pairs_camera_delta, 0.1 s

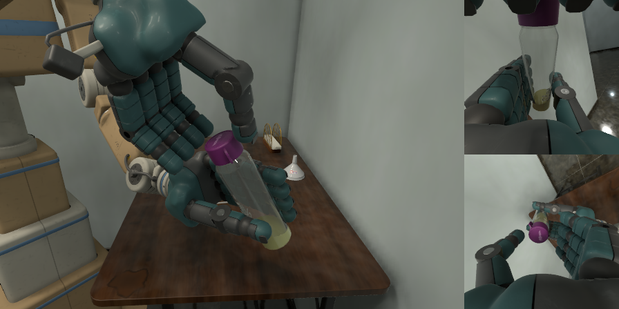R -29 -29 359, 48 77 42, -77 13 63, 72, tips 0 -51 180, 43 47 184, 14 47 184, -14 47 184, -43 47 184. L 40 83 419, 79 14 -59, -53 64 -56, 41, tips 0 33 195, 43 -34 198, 14 -34 198, -14 -34 198, -43 -34 198. Camera 459, 2 -92 -40

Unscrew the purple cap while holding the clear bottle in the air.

R: position x=+1 y=+1 z=+0 rotation rx=+4.5 ry=+6.4 rz=+4.0 grip=+1 thumb thumb_x=+0 thumb_y=+1 thumb_z=+0 index index_x=+0 index_y=+0 index_z=+0 middle middle_x=+0 middle_y=+1 middle_z=+0 ring ring_x=+0 ring_y=+0 ring_z=+0 little little_x=+0 little_y=+0 little_z=+0 | L: position x=+0 y=+0 z=+0 grip=-15 thumb thumb_x=+0 thumb_y=-104 thumb_z=-61 index index_x=+0 index_y=+62 index_z=-20 middle middle_x=+0 middle_y=+62 middle_z=-20 ring ring_x=+0 ring_y=+62 ring_z=-20 little little_x=+0 little_y=+62 little_z=-20
